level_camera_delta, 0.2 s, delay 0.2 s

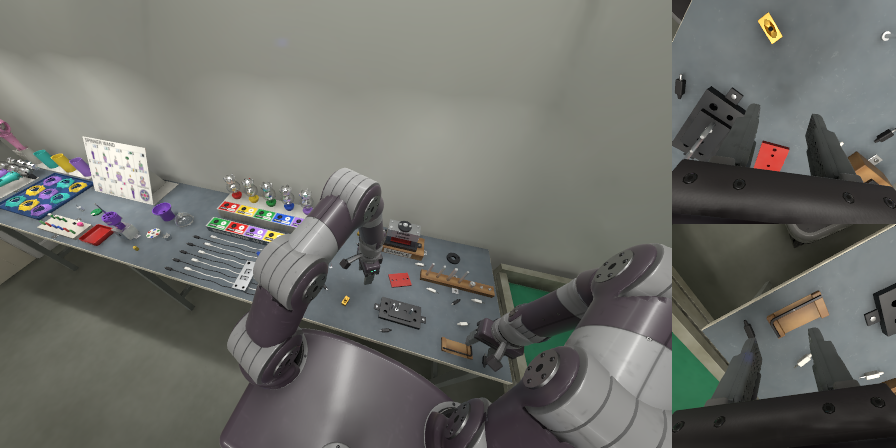R 426 739 158, -1 100 0, -84 -1 55, 50. L 107 743 396, 0 100 -1, -24 1 97, 50. Base. Camera 869, 0 76 65, 100 0 0

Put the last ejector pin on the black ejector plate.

R500500500500500500500 L409511570501500501500 B500500500
